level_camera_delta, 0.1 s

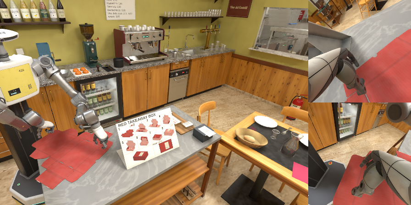R -780 864 1029, -33 94 -2, 52 20 83, 50, tips 11 5 134, 16 96 135, 6 47 80, -11 43 71. L -353 871 923, -20 97 12, -84 -23 49, 27, tips 15 -21 122, 17 -80 123, 7 -47 80, -11 -44 71. Base. Camera 1723, 1 49 87, 100 -3 0

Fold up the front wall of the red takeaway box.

R492520513501490503499t500500499i500500500m500500500r500500500 L517505487502501505499t500500500i499499500m500500500r500500500
